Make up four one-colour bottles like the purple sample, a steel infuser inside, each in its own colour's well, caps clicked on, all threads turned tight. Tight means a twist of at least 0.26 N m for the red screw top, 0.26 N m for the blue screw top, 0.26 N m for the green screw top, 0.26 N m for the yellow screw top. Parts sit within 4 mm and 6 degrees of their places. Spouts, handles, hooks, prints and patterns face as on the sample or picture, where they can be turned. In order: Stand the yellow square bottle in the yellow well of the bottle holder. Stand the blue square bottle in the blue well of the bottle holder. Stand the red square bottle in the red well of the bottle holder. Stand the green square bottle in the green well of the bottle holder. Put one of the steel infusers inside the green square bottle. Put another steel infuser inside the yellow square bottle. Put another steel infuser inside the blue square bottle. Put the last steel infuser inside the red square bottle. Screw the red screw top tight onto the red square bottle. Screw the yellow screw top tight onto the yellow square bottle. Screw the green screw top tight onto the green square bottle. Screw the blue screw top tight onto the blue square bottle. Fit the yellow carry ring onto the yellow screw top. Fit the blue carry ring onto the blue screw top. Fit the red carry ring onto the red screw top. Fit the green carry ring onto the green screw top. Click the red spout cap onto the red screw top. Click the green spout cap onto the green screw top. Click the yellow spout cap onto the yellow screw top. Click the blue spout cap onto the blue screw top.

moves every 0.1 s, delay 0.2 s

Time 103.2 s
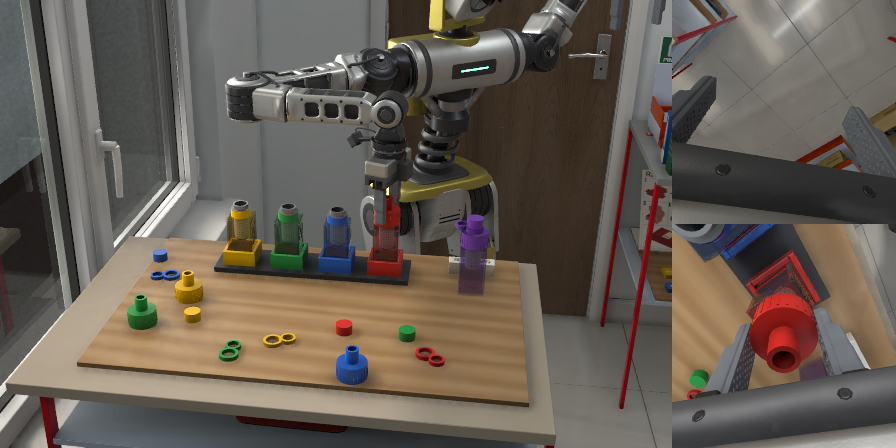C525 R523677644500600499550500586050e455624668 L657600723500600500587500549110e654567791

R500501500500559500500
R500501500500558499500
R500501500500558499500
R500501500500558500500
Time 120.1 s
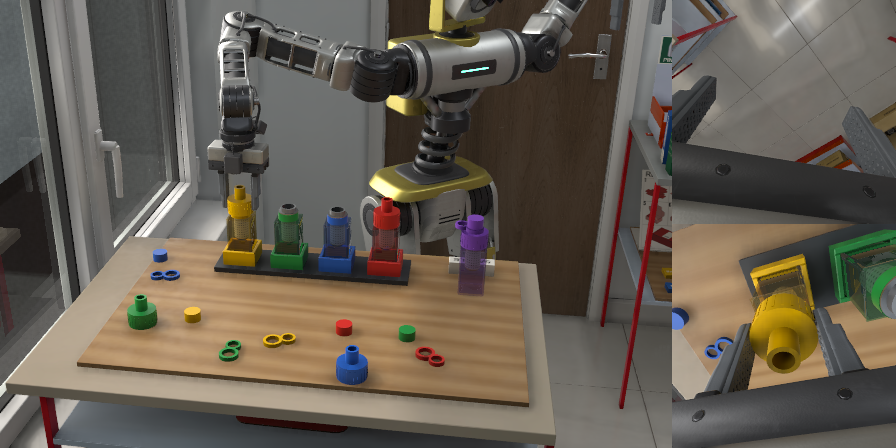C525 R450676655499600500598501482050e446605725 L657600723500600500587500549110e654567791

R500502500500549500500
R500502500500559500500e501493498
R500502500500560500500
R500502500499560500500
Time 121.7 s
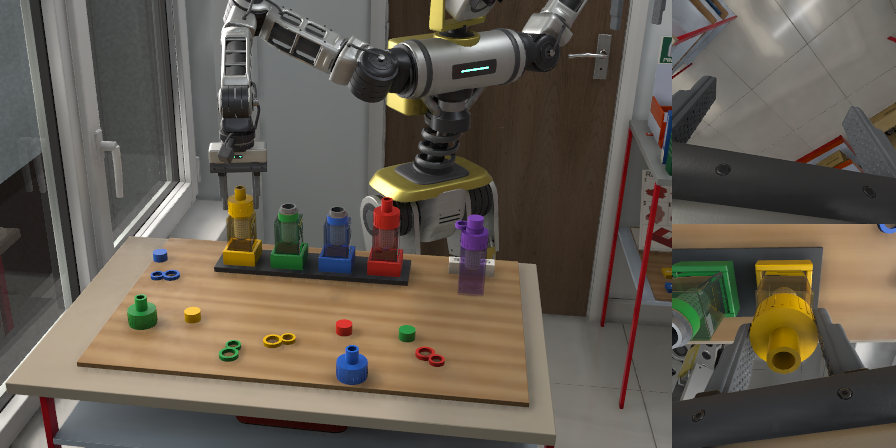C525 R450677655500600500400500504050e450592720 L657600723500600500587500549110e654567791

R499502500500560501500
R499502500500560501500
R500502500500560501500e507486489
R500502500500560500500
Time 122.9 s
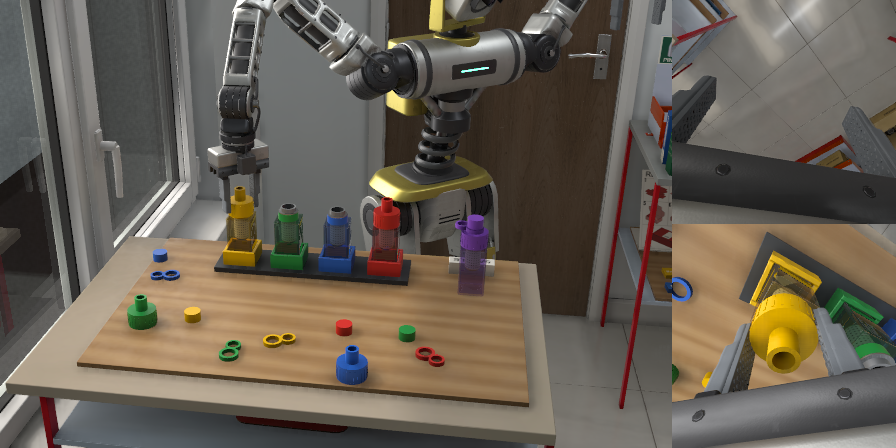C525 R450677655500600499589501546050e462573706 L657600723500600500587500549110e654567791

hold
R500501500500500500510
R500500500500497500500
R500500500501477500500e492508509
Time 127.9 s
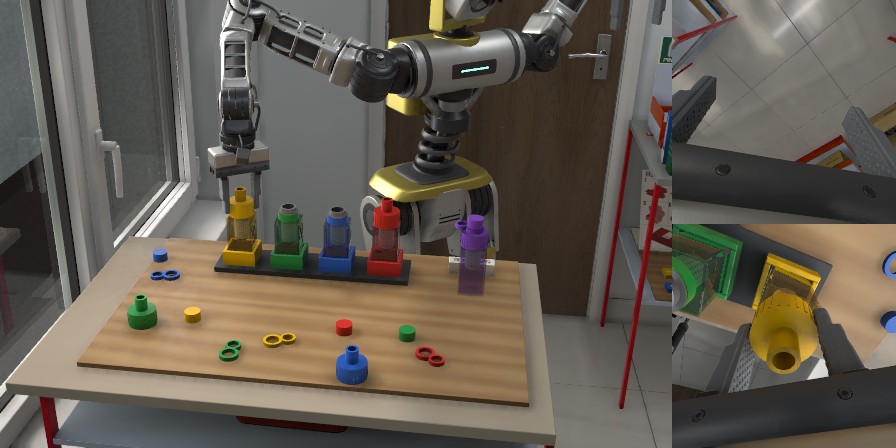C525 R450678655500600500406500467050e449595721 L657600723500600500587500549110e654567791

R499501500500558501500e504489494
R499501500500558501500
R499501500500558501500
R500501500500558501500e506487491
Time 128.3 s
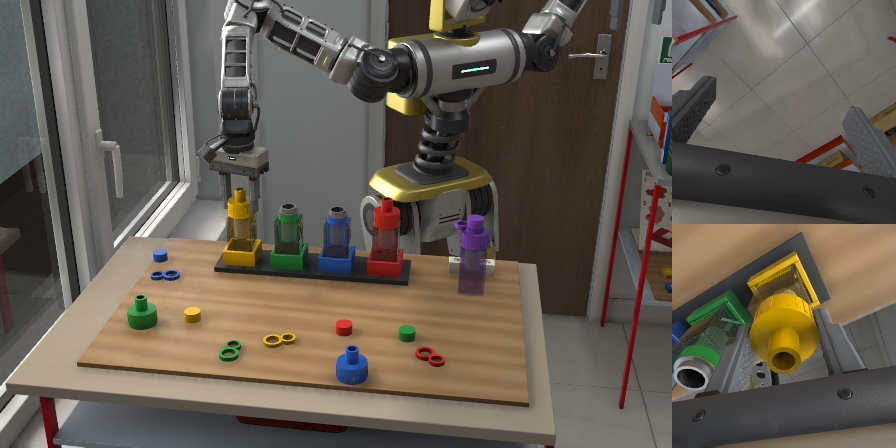C525 R450678655500600500413500550050e451590719 L657600723500600500587500549110e654567791

R500501500501558501500
R500501500501558500500
R499501500500558500500
R500501500500558501500e509486488
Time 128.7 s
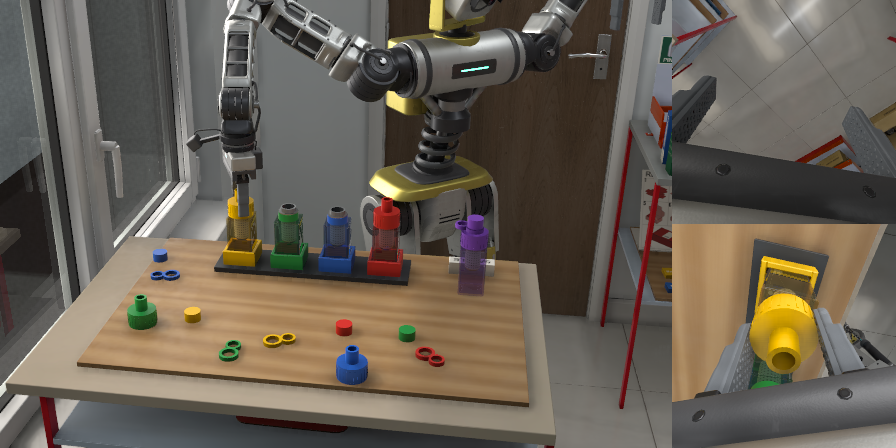C525 R450678655500600500482500598050e453585716 L657600723500600500587500549110e654567791

R500501500500558501500
R500501500500558500500
R500501500500558500500
R500501500500554500500e511487484
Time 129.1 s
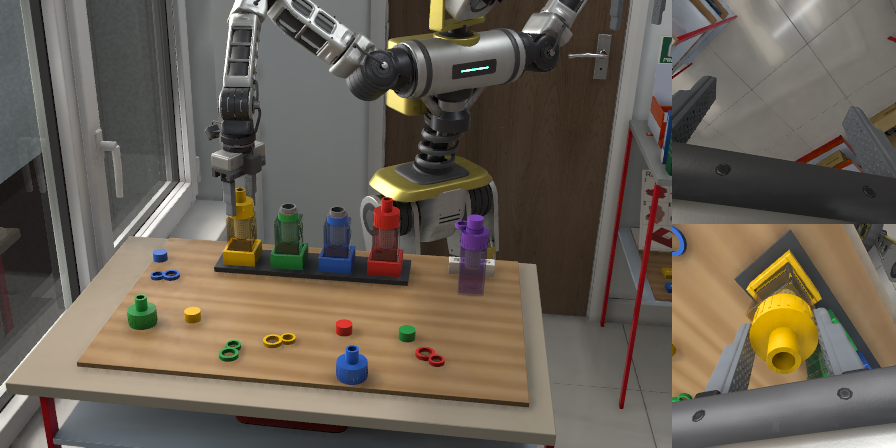C525 R450678655499600500554501584050e458578711 L657600723500600500587500549110e654567791

R500501500500534500500
hold
hold
R500501500500500500500
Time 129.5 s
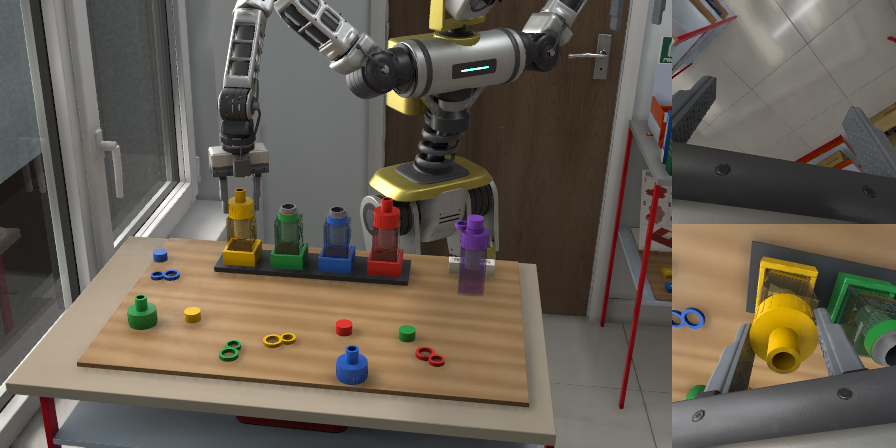C525 R450678655499600500597501526050e462573705 L657600723500600500587500549110e654567791

hold
hold
R500500500500499500510
hold
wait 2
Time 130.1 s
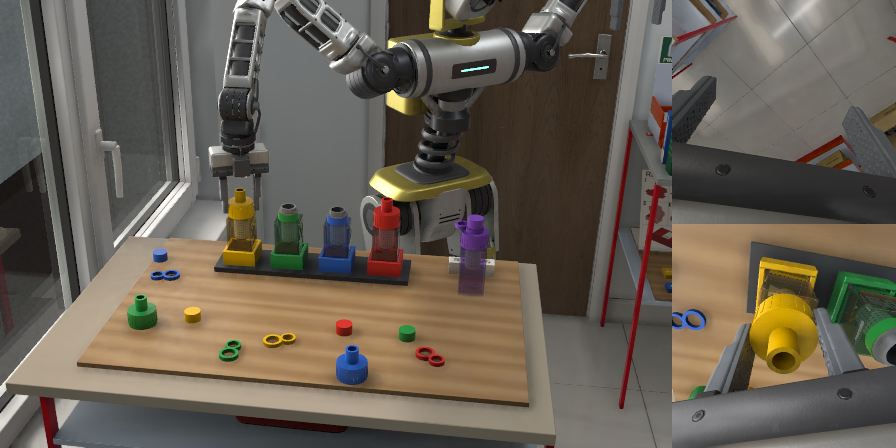C525 R450678655499600500597501525050e462572705 L657600723500600500587500549110e654567791

R500500500500497500500
R500500500501480500500
R500500500501461500500
R500500499500452500500e488515515
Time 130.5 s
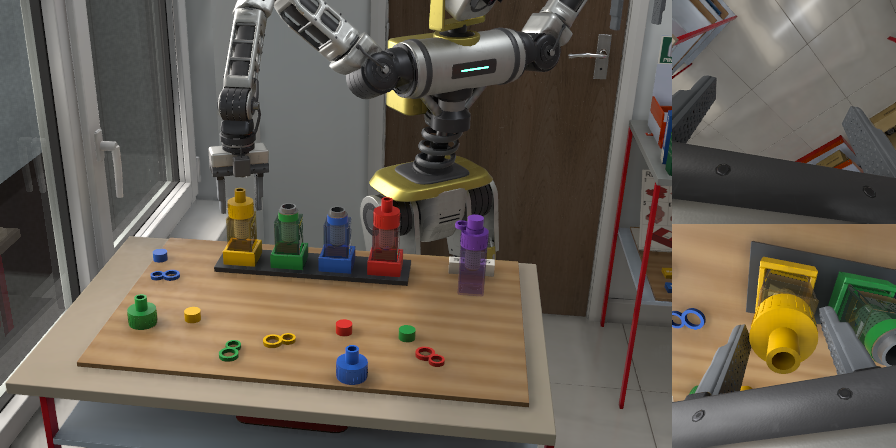C525 R450678655499600500596501527060e462573705 L657600723500600500587500549110e654567791

R500500500500451500500
R500500500500451500500
R500500500501451500500
R500501500501451500500e491514510
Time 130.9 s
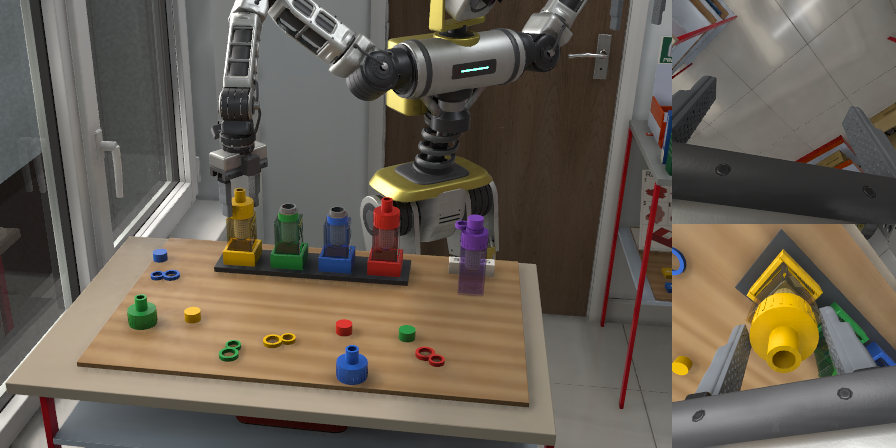C525 R450678654499600500567501574060e458578710 L657600723500600500587500549110e654567791

R499501500500451500500
R499500500500451500500
R500499500500455500500
R501500500501472500500
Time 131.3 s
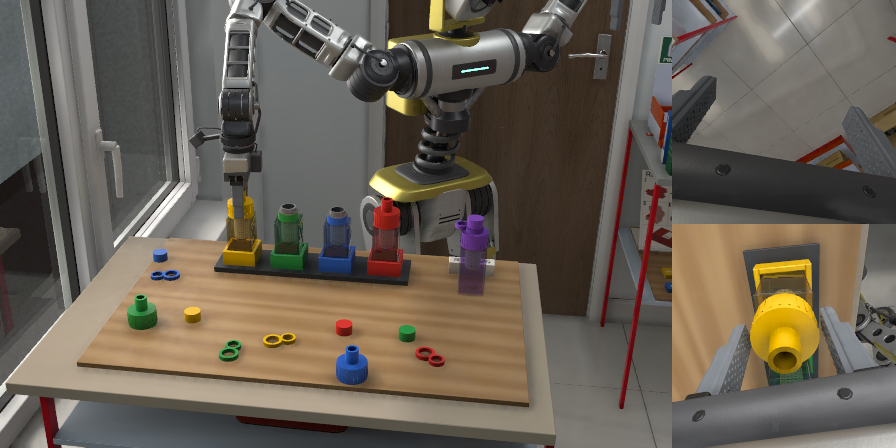C525 R450678655499600500491500600060e454584715 L657600723500600500587500549110e654567791

R500500500500489500500
R500500500500498500500
R500500500500501500484
Re498503501
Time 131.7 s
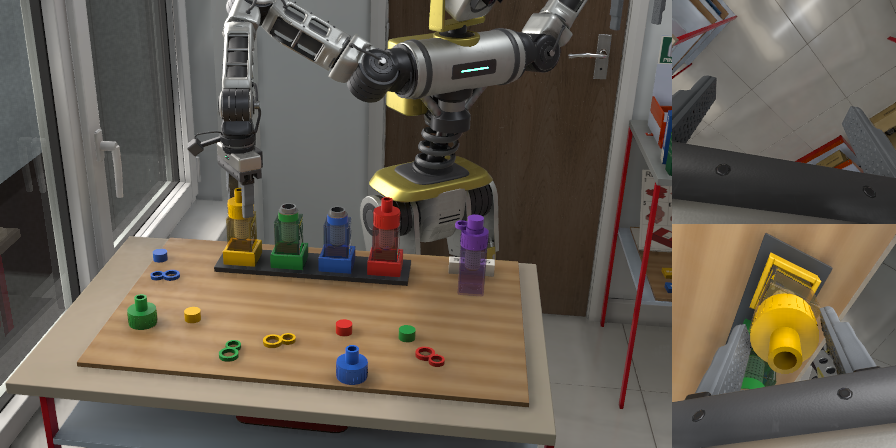C525 R450678654499600500449500586060e453586716 L657600723500600500587500549110e654567791

R500500500500500500500
hold
hold
hold
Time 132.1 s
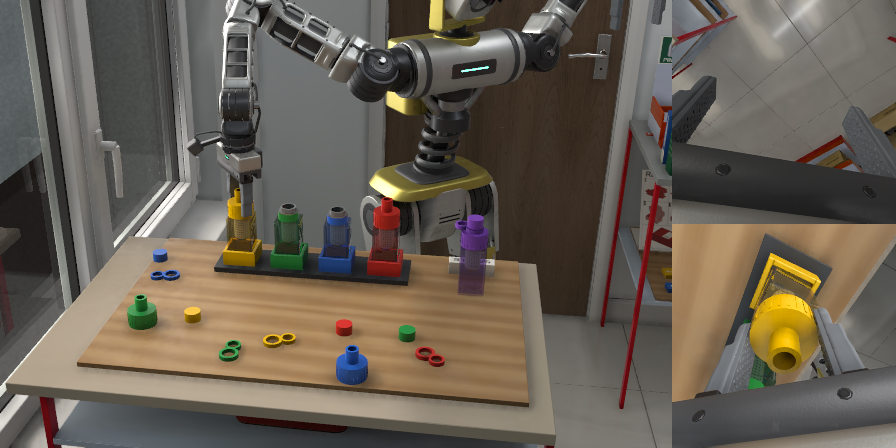C525 R450678655499600500450500587050e452587717 L657600723500600500587500549110e654567791

R500501500500519500500
R500501500500537500500
R500501500500544500500
R500501500500545500500e506490493
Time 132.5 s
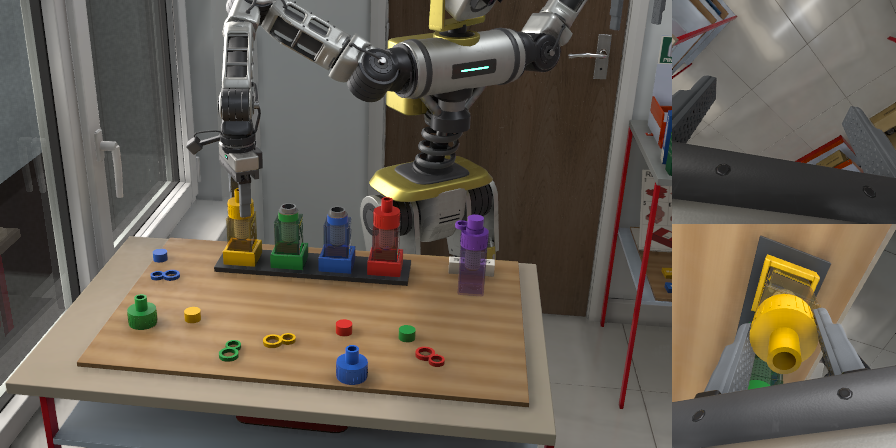C525 R450678655500600500467500594050e453586716 L657600723500600500587500549110e654567791

R500501500500545500500
R500501500500544500500
R500501500500541500500
R500501500500536501500e506491493
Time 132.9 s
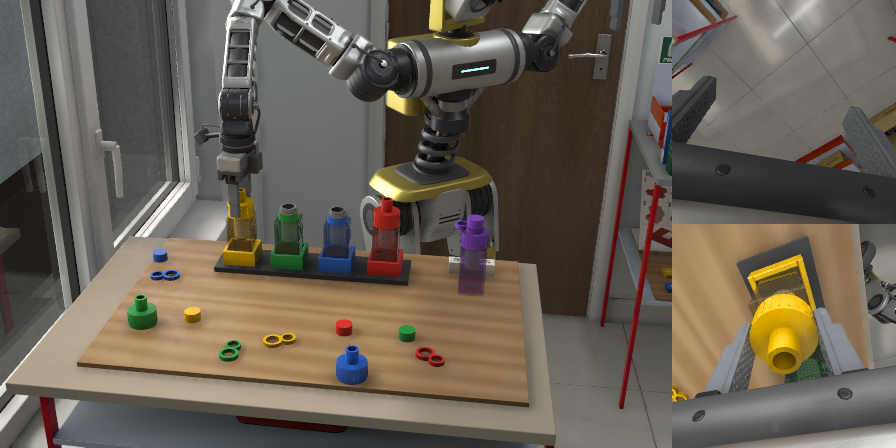C525 R450678655500600500532500595050e455581713 L657600723500600500587500549110e654567791

R500501500500528501500
R500501500499521500500
R500501499499515500500
R500501499500511500500
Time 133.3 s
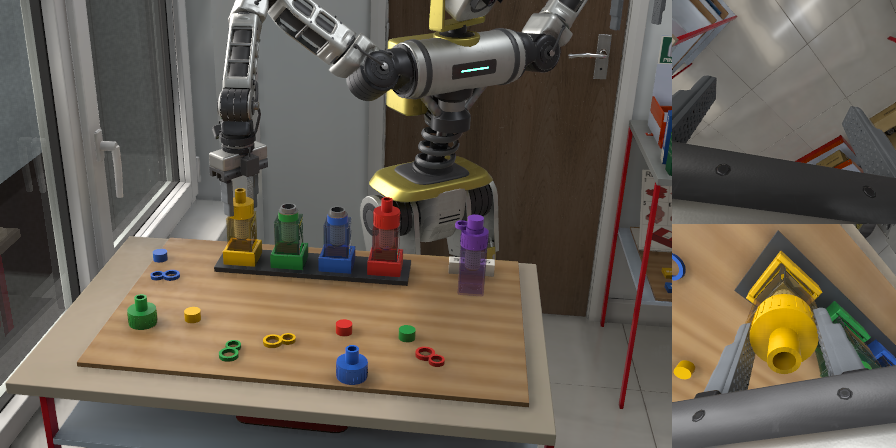C525 R450678655500600500572500569050e458577710 L657600723500600500587500549110e654567791

R500501499500509500500
R500501499499508501500
R500501500499506501500
R500500500500500500500
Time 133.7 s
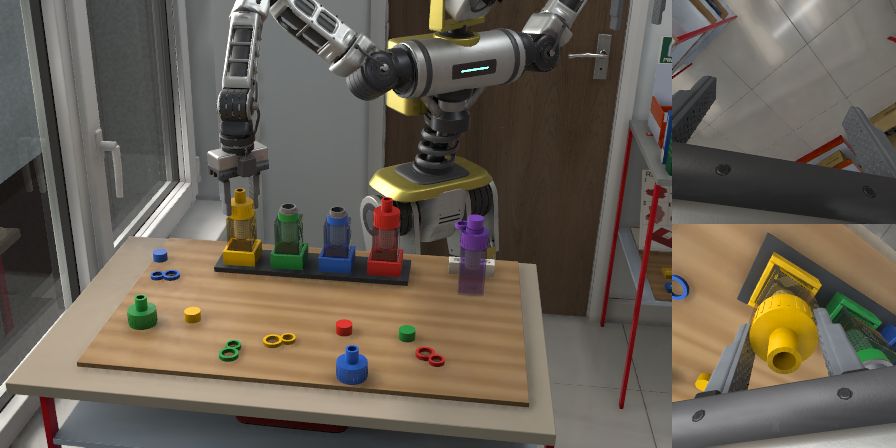C525 R450678655500600500582500557050e459576708 L657600723500600500587500549110e654567791

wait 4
R500500500500500500511
hold
hold
hold
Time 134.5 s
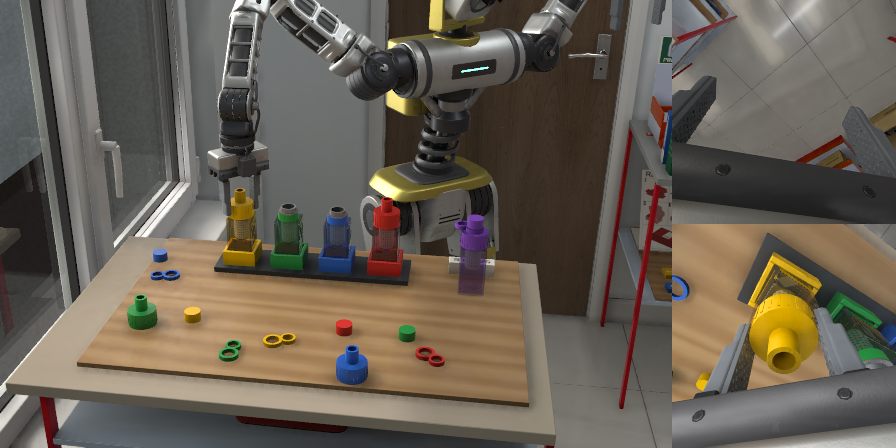C525 R450678655500600500582500557061e460576708 L657600723500600500587500549110e654567791

R500498500
R500486500
R500472499
R497459496500496501500
R493456491502490501500e500502517
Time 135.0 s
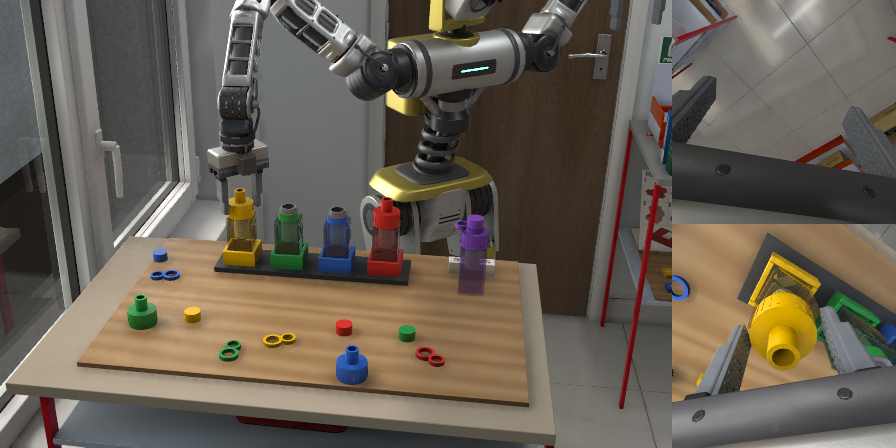C525 R450676655500600501582500557061e460575709 L657600723500600500587500549110e654567791

R483474479504476503500e481522501
R473497466505462506506e474530477
R467513458505455508500e479528463
R467519457505454509500e484527462
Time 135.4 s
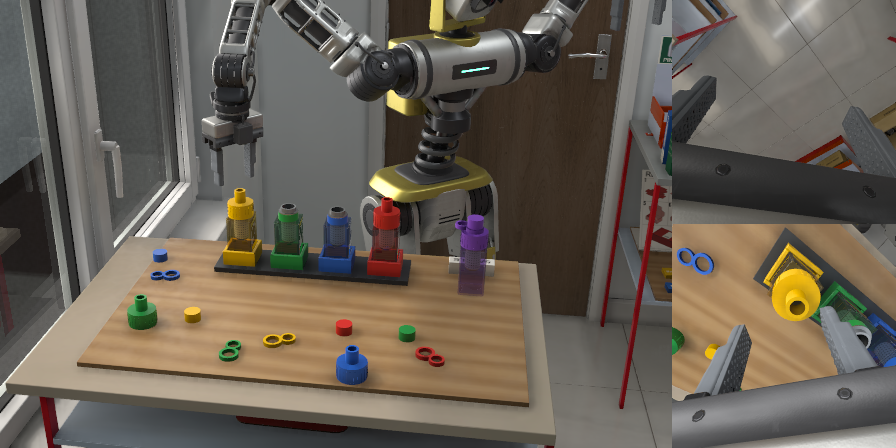C525 R447660650497600502571500571061e459576714 L657600723500600500587500549110e654567791

R468521457503453509500
R467521456501453509500
R467521455498453510500
R468521454497453510500
